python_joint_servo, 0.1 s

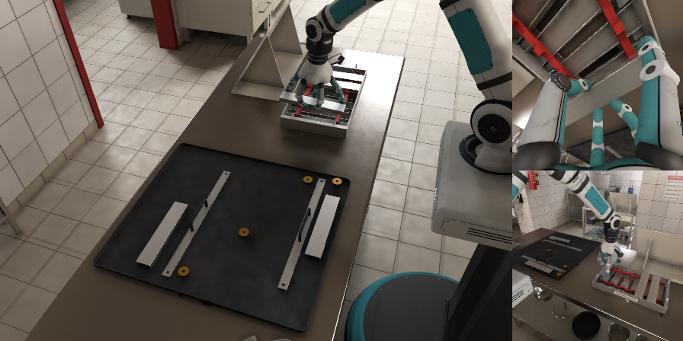R joints 29 34 101 2 43 -120, 551 -260 94, 5 0 -100, 0 100 0, 40, tips 0 -28 146, 90 -30 145, 16 23 146, -16 23 145, -89 -30 145. Torso joints 742. Base. Camera 278 907 933, 27 -67 -69, -94 -34 -4
arm.servo_j([0.501, 0.586, 1.761, 0.041, 0.751, -2.102])
arm.gripper.move(0.040)
arm.move_thumb(0.000, -0.028, 0.146)
arm.move_index(0.090, -0.030, 0.145)
arm.move_middle(0.016, 0.023, 0.146)
arm.move_ring(-0.016, 0.023, 0.145)
arm.move_little(-0.089, -0.030, 0.145)
torso.move(0.742)
base.move(0.000, 0.000, 0.000)

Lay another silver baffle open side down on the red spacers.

arm.servo_j([0.586, 0.635, 1.677, 0.042, 0.785, -2.187])
arm.gripper.move(0.025)
arm.move_thumb(0.000, -0.017, 0.141)
arm.move_index(0.089, -0.029, 0.145)
arm.move_middle(0.015, 0.013, 0.142)
arm.move_ring(-0.015, 0.015, 0.143)
arm.move_little(-0.089, -0.029, 0.145)
